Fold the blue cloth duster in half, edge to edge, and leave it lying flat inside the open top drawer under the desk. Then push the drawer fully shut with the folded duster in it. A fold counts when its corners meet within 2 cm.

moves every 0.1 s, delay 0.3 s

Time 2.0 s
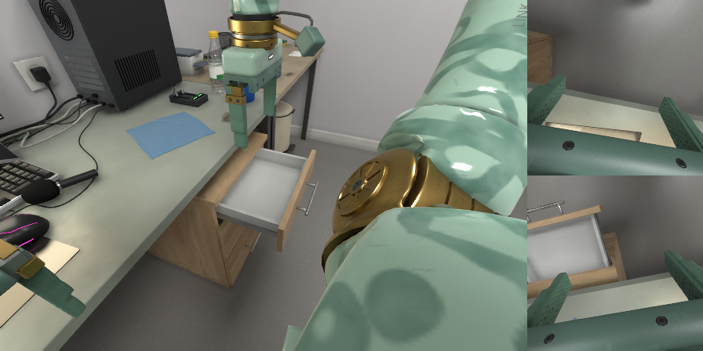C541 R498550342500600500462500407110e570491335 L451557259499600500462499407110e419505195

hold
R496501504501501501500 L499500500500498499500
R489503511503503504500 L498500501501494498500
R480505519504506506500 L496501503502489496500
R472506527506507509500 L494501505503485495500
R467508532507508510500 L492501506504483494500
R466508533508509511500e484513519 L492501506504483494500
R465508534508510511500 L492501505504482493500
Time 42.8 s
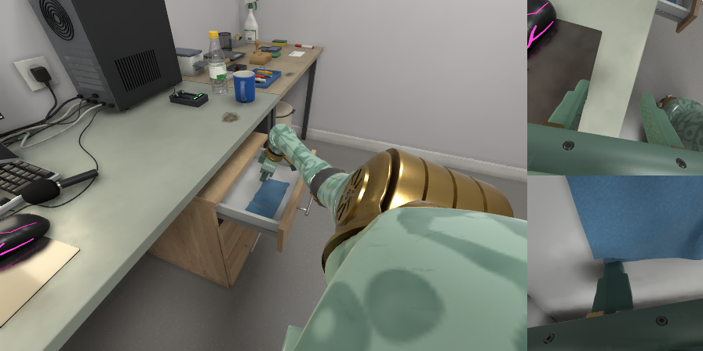C541 R499648419468594509472500404000e539588346 L422566275516582555596500473059e408539175

R501494500500501500500
R501491501501507501500
R502491501502514502500
R502495502503520503500
R502497502504524503500e507515485
R502498502504526504500
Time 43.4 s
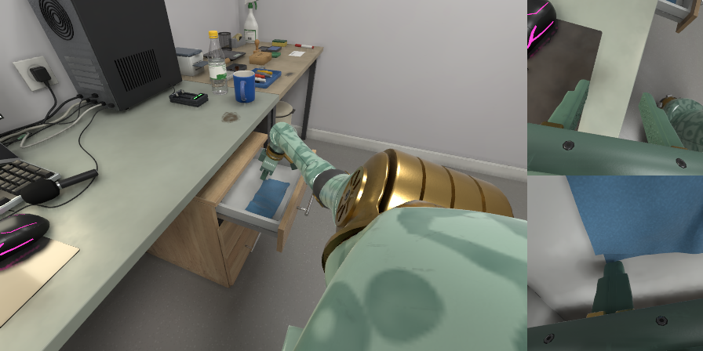C541 R500646419468594514462501407000e542589344 L422566275516582555596500473059e408539175

R502498502504526504500
R503499502504526504500
R504498503504526504500
R504498502504526504500
R504498502504525503500
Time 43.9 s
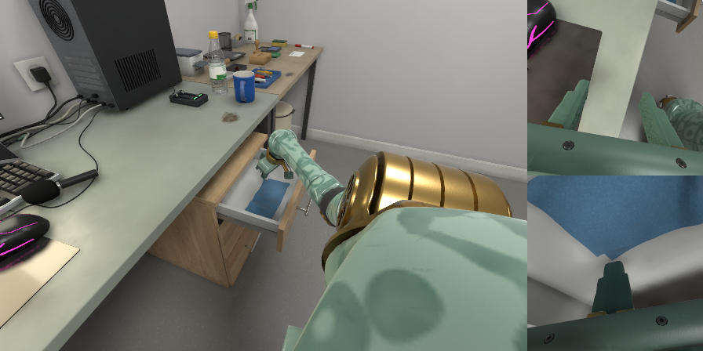C541 R501645421473590533425502434000e545597336 L422566275516582555596500473059e408539175

R503499501503520503500
R502499501502515502500
R501499500501508501500
R501499500501503500500
hold
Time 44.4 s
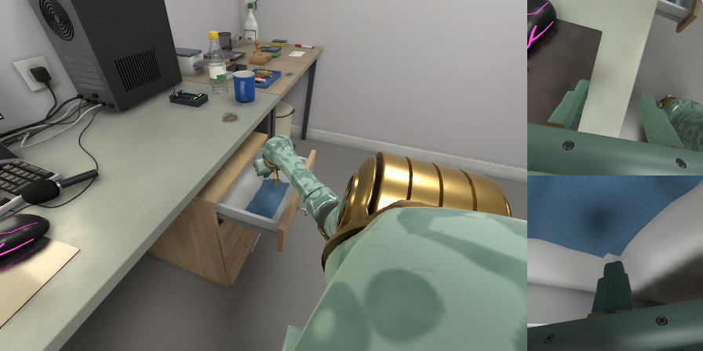C541 R503644422484587547405500468000e542602331 L422566275516582555596500473059e408539175

hold
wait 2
R501502500500500500523
R501504500
R501506501500499501500
R501506501
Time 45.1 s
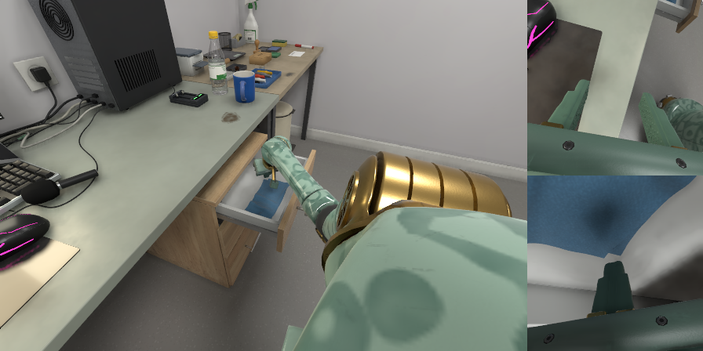C541 R503645422486587548404501470003e542602330 L422566275516582555596500473059e408539175

R501506500
R500506499
R500504499
hold
hold
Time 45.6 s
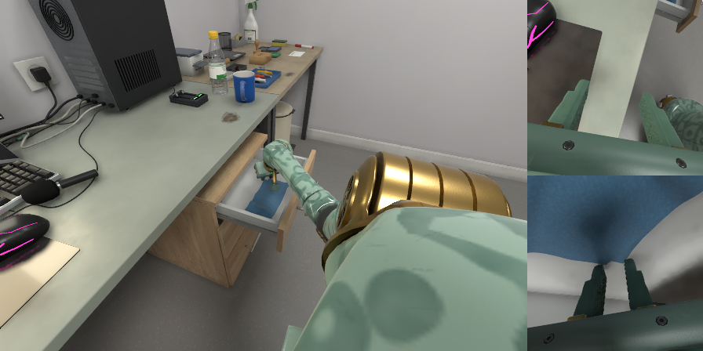C541 R504648422485587548405500470023e542602330 L422566275516582555596500473059e408539175

R500503500500500499500
hold
hold
R500504500500500499490
hold
R500504499499500500497
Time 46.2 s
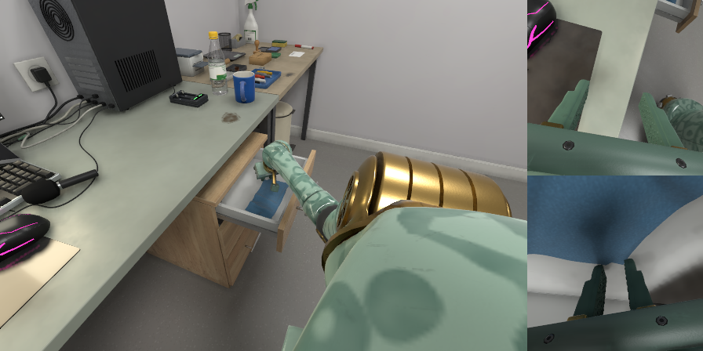C541 R503648422485586548405501470023e542602330 L422566275516582555596500473059e408539175

R500504499499500500500
hold
hold
R500502499
R500499499
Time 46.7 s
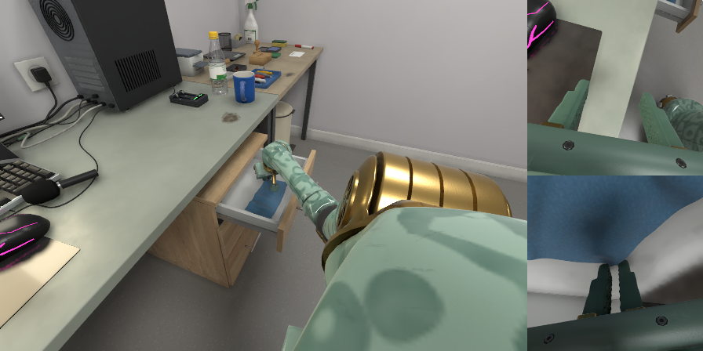C541 R503648422486586548405501470010e542602331 L422566275516582555596500473059e408539175

R500494500499500500503
R500488501500500500500
R500483502500500500497
R500484501
R500489500
hold
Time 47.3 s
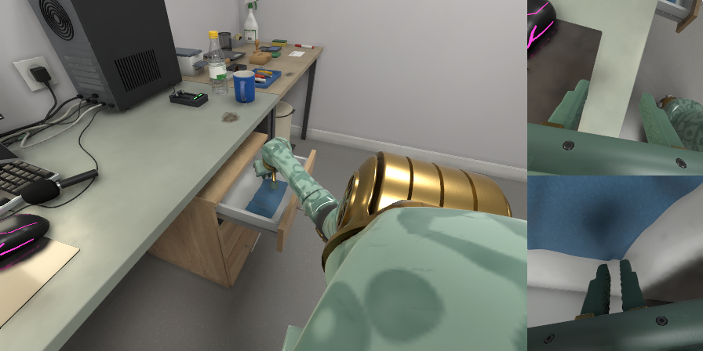C541 R503644422486587548405501470010e542601331 L422566275516582555596500473059e408539175

hold
hold
R500500500500500500503
hold
hold
hold
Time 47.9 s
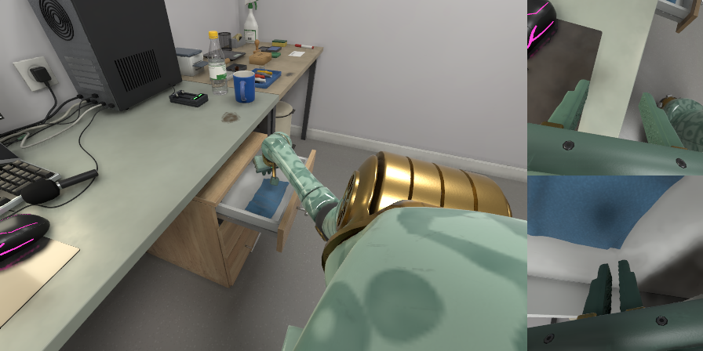C541 R503642422486587548405501470012e542601331 L422566275516582555596500473059e408539175

R502491497
R504482494e501503496
R506475490500498499500
R507473486499494496500
R507476484498488492500
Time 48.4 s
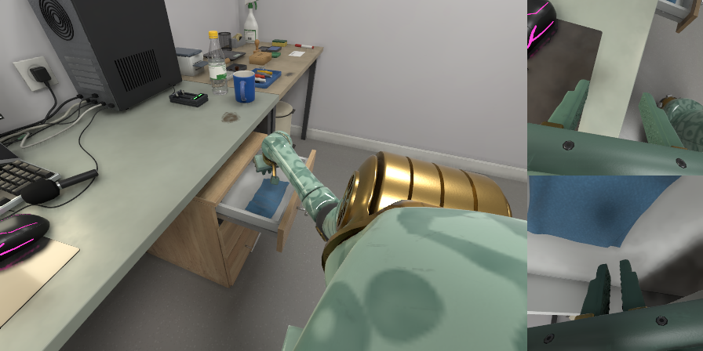C541 R504638421486587548405501470013e542602331 L422566275516582555596500473059e408539175

R507482484497482488500
R508486483496478486500
R508486482496477485500
R508486481496477485500
R508486482496477485500
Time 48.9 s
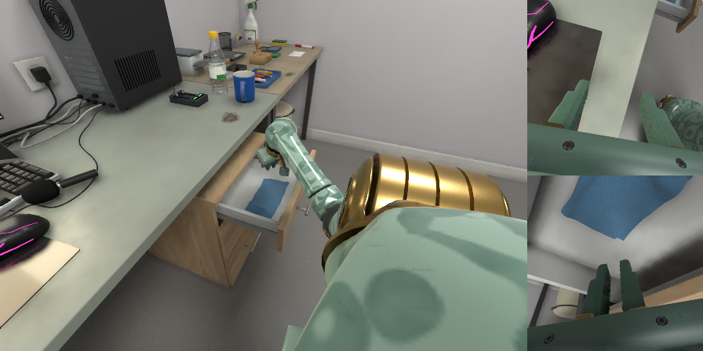C541 R508627413489590542416514448013e547601331 L422566275516582555596500473059e408539175

R509487482496477486500
R509487482496478486500
R509486482496478485500
R508486483496478485500
R507489485496481488500
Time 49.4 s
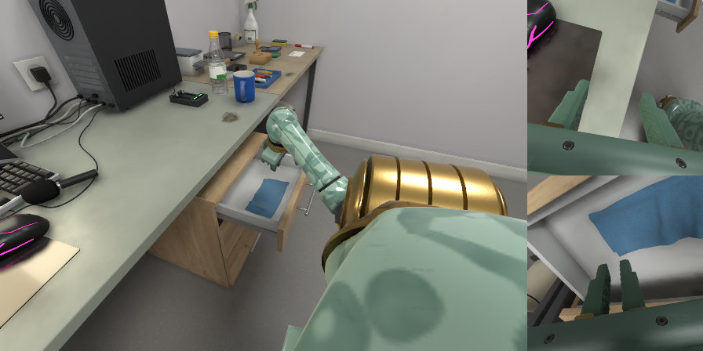C541 R512620404498594534449528418013e553597333 L422566275516582555596500473059e408539175

R506492489497487492500e506494503
R504496494498493495500
R501498498
hold
hold
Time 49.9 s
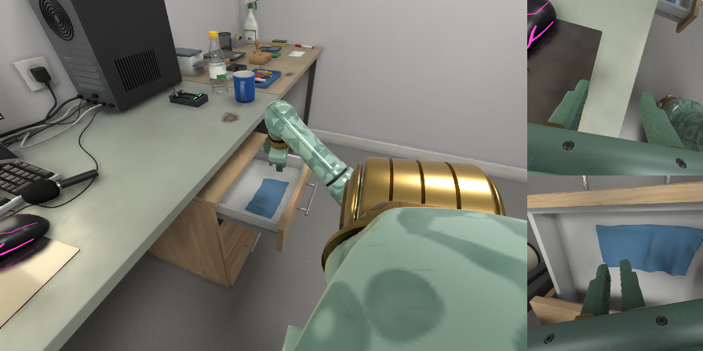C541 R515615398506595530480530407013e558593335 L422566275516582555596500473059e408539175

R504501498503496502487
R509502495507491504500
R515503492512486506500
R519503490516482508500
R521503490517480509500
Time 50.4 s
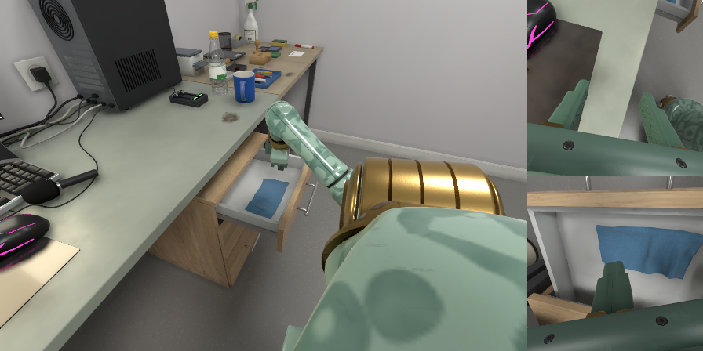C541 R517616397502594534485534407000e560596331 L422566275516582555596500473059e408539175

R522502489518480509500
R521502489518481508500e520510441
R521502488518480508500e516506442
R521502488518480508500e514500448
R521502487518480509500e513495453
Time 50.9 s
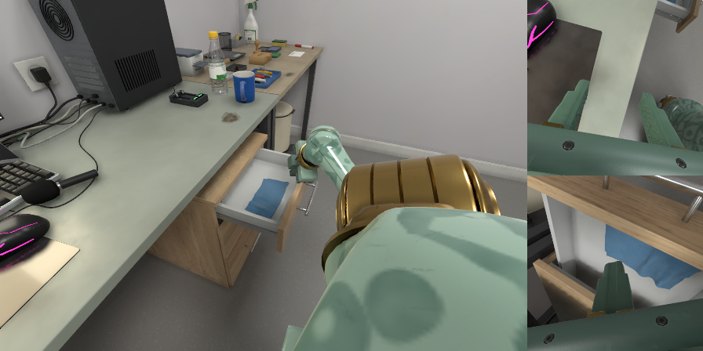C541 R527617391474579556507560420000e573604303 L422566275516582555596500473059e408539175

R519503488518480509500e509494462
R516506489517482508500e504496472
R514515491513487506500e497501481
R512525493508492504500e492505488
R505533496504496501500e486509495
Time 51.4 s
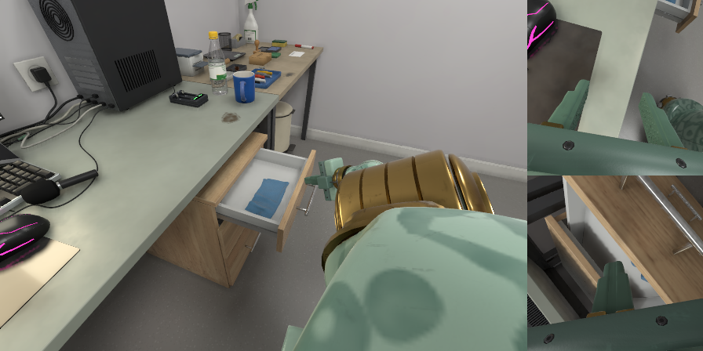C541 R537619385443553562520583448000e578602280 L422566275516582555596500473059e408539175

R497535500502498500500e483511500
R487527504e483511505
R479515508e485510509
R475506510e487508511
R473501511e487507512
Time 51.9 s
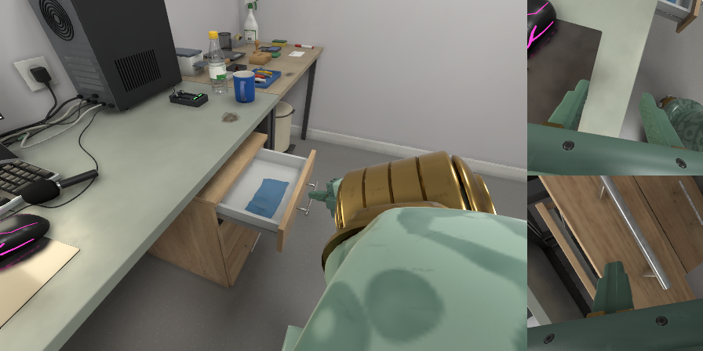C541 R538634384436546562521587456000e571606278 L422566275516582555596500473059e408539175

R467500513e484508514
R460499516e480510518
R456499517e477510520
R456499517e475509520
R457498516e473508520
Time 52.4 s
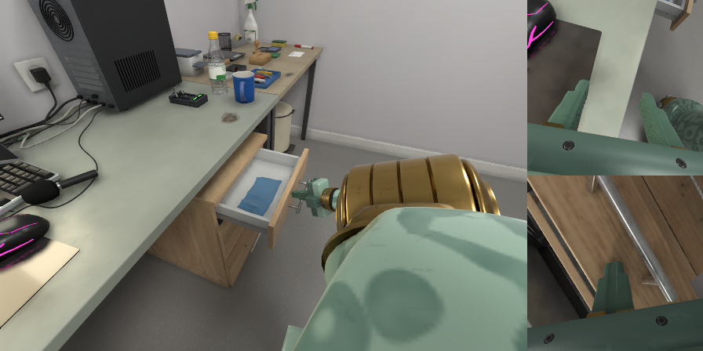C541 R523636390437547562521587456000e563611285 L422566275516582555596500473059e408539175

R456498517e471507520
R456498517e470505521
R458498516e471503520
R465498513e475502516
R474498509
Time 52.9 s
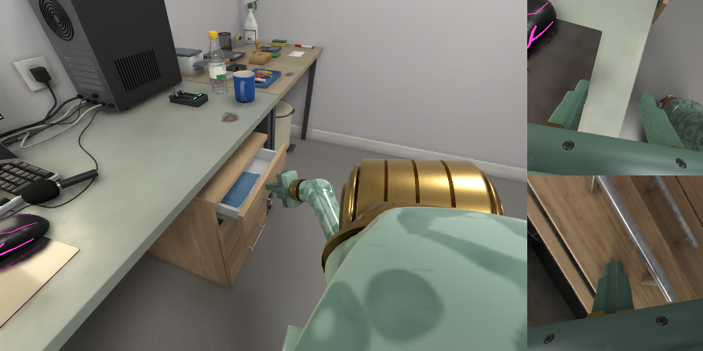C541 R501636399437547562521587456000e549615295 L422566275516582555596500473059e408539175

R486498505
hold
hold
R500498500
R499498500
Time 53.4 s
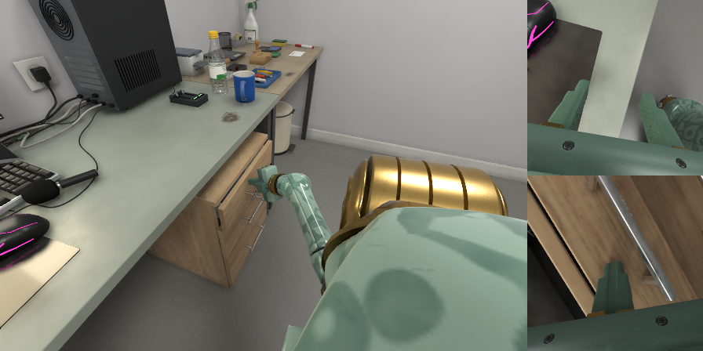C541 R490636404437547562521587456000e541615300 L422566275516582555596500473059e408539175

R498498501501500499500
R495497501
R494497502
R493498502
R494499502
R495500502
R495499502
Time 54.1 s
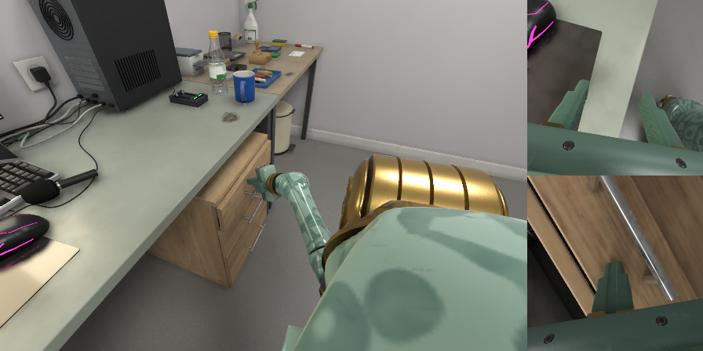C541 R488635404437547562522587456000e540615301 L422566275516582555596500473059e408539175

R495499502
R495499502
R496500502
R494500503
R500500500
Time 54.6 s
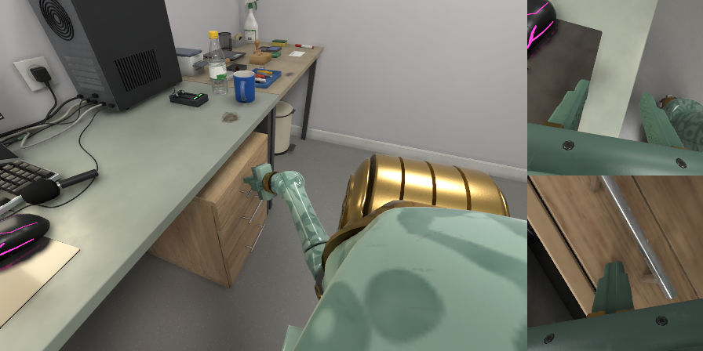C541 R485635406437547562522587456000e538615302 L422566275516582555596500473059e408539175

hold
hold
L501499500
hold
hold
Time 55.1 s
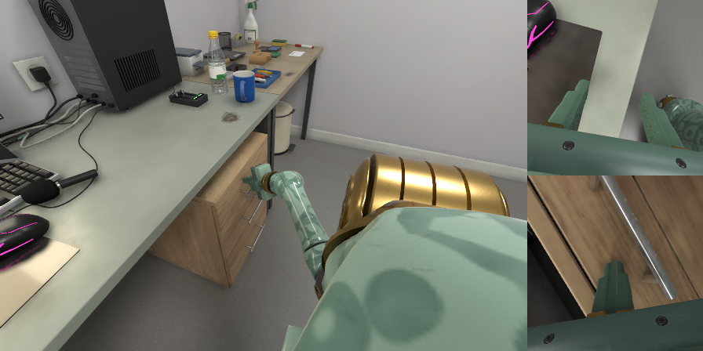C541 R485635405437547562522587456000e539615302 L422566275516582555596500473059e408539174

R501499500
R509497495
R516496490
R513496491
hold
R501500500
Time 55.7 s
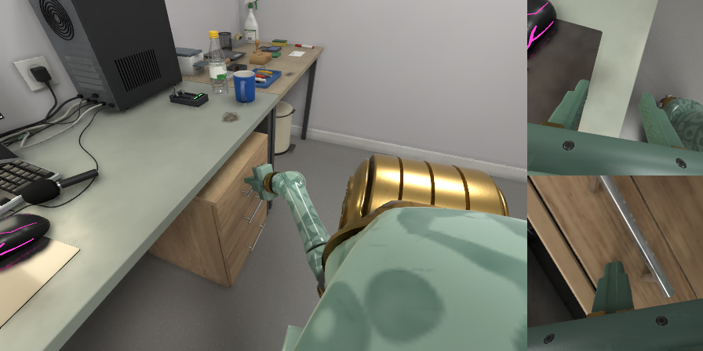C541 R488634404437547562522587456000e541615300 L422566275516582555596500473059e408539175

hold
R503498498500500500540
R517492489500500500540e512500489
R532487479500500500540e524499479
R540483474500499500521e532496475
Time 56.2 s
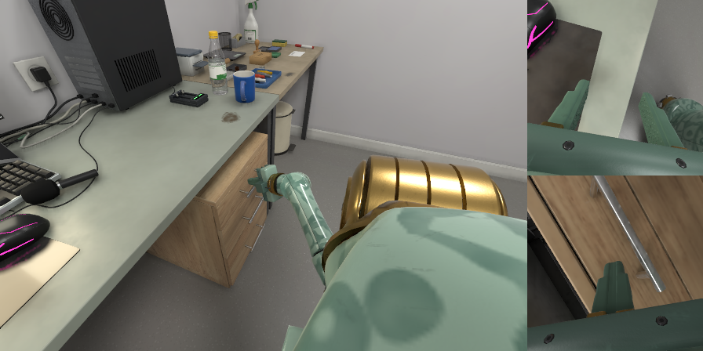C541 R490634402437547562522587456009e543615299 L422566275516582555596500473059e408539175

R539483474e533494475
R532486479500500501500e527493479
R524490484e520494484
R513494492e511496492
R505498497e504499498
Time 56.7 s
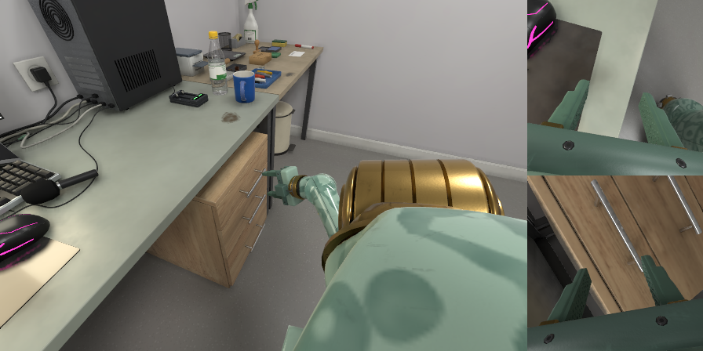C541 R507627391437547562522587456060e557613288 L422566275516582555596500473059e408539175

hold
hold
hold
hold
hold
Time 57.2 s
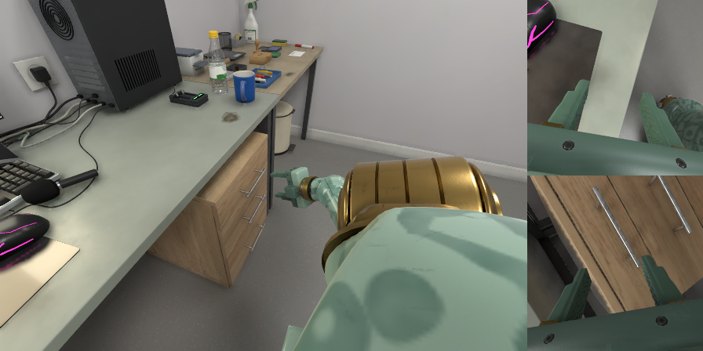C541 R511625389437547562522587456060e560612285 L422566275516582555596500473059e408539175

hold
hold
hold
hold
hold
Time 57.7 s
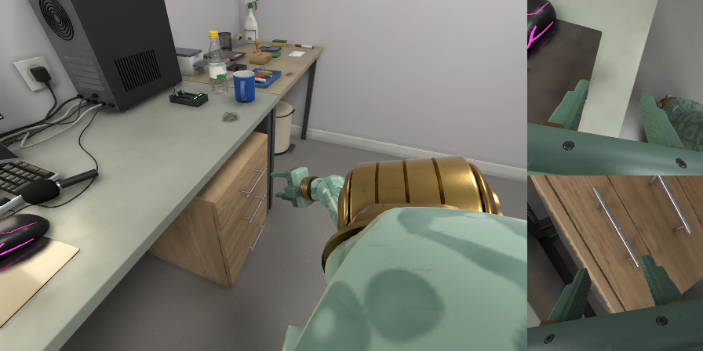C541 R511625389437547562522587456060e560612285 L422566275516582555596500473059e408539175

hold
hold
hold
hold
hold
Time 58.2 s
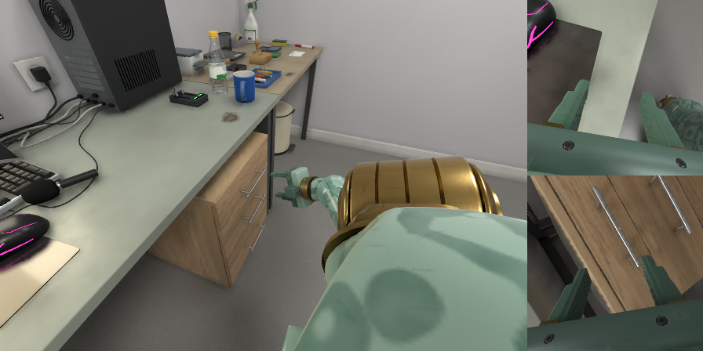C541 R511625389437547562522587456060e560612285 L422566275516582555596500473059e408539175

done
